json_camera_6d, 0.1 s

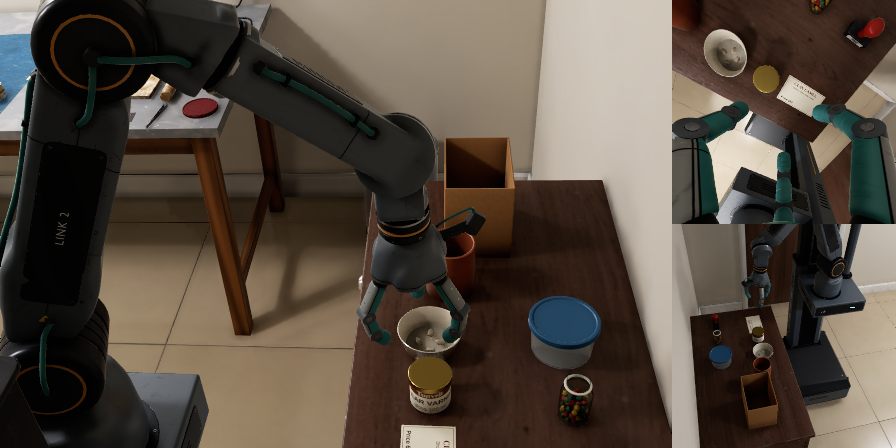R 100 118 976, 15 76 63, -9 65 -76, 79, tips 0 -53 147, 39 22 146, -39 22 146. Camera 921, -8 -79 -61
{"arm": {"position": [0.100, 0.118, 0.976], "rotation": [0.984, -0.057, -0.167, -0.091, 0.649, -0.756], "gripper": 0.079, "thumb": [0.000, -0.053, 0.147], "index": [0.039, 0.022, 0.146], "middle": [-0.039, 0.022, 0.146]}}

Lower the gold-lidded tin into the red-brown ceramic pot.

{"arm": {"position": [0.111, 0.129, 1.017], "rotation": [0.910, -0.366, 0.195, 0.389, 0.590, -0.708], "gripper": 0.085, "thumb": [0.000, -0.051, 0.146], "index": [0.043, 0.025, 0.147], "middle": [-0.043, 0.025, 0.147]}}
